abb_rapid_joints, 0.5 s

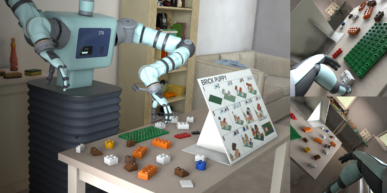R joints 21 146 -38 144 65 -15 79, 344 -370 225, -4 0 -100, 100 0 -4, 81, tips 13 -10 103, 18 89 104, 3 90 105. L joints 74 49 -92 125 52 -93 130, 424 98 39, 0 0 -100, -100 7 0, 55, tips 13 -5 105, 18 -73 105, 4 -73 105. Torso joints 214. Base. Camera 1331 -1106 467, -62 75 -22, 76 65 5
T_ROB_R: MoveAbsJ [21.4,146.2,-38.5,144.1,64.8,-14.5,79.1], vmax, fine, tool0;
T_ROB_R: g_MoveTo 80.6;
T_ROB_R: Set_thumb [12.6,-10.3,103.3];
T_ROB_R: Set_index [17.8,89.0,104.3];
T_ROB_R: Set_middle [3.4,89.6,105.3];
T_ROB_L: MoveAbsJ [74.4,49.4,-92.4,125.2,51.6,-92.5,130.1], vmax, fine, tool0;
T_ROB_L: g_MoveTo 54.9;
T_ROB_L: Set_thumb [12.8,-5.4,104.6];
T_ROB_L: Set_index [17.8,-72.6,105.5];
T_ROB_L: Set_middle [3.5,-73.2,105.4];
Set_torso [214.1];
Set_base [0.0,0.0,0.0];

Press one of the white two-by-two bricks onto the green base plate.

T_ROB_L: MoveAbsJ [71.8,48.0,-93.3,122.5,47.8,-90.8,129.6], vmax, fine, tool0;
T_ROB_L: g_MoveTo 13.8;
T_ROB_L: Set_thumb [12.8,-21.6,104.6];
T_ROB_L: Set_index [17.8,-56.5,105.5];
T_ROB_L: Set_middle [3.5,-57.7,105.4];
Set_base [0.0,-0.1,0.0];
